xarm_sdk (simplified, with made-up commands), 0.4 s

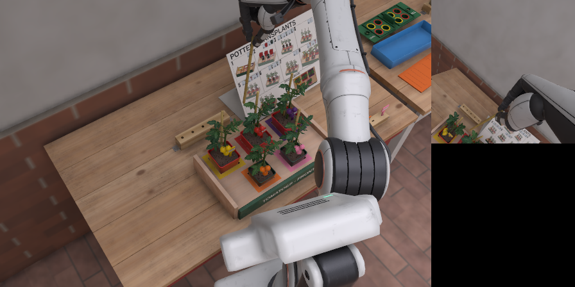R 622 -101 1358, 9 2 -100, 93 36 9, 0, tips 22 55 177, 24 78 179, 9 64 89, -14 61 80, -31 59 72. Base. Camera -153 314 2119, 54 -22 -82, -37 -93 0
arm.set_servo_cartesian([622.5, -101.0, 1357.9, 174.9, 0.9, 111.3])
arm.set_gripper_position(0)
arm.move_thumb(22.0, 54.6, 177.3)
arm.move_index(23.8, 77.9, 179.4)
arm.move_middle(9.2, 63.6, 89.1)
arm.move_ring(-14.2, 60.6, 79.5)
arm.move_little(-31.2, 59.5, 72.0)
base.move(0.0, 0.0, 0.0)

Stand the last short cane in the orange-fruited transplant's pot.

arm.set_servo_cartesian([541.3, -118.0, 1316.7, 175.7, 0.5, 111.5])
arm.move_thumb(24.4, 68.7, 173.1)
arm.move_index(25.8, 62.9, 174.3)
arm.move_middle(9.3, 63.6, 89.0)
arm.move_ring(-14.8, 60.5, 79.1)
arm.move_little(-30.5, 59.4, 71.9)
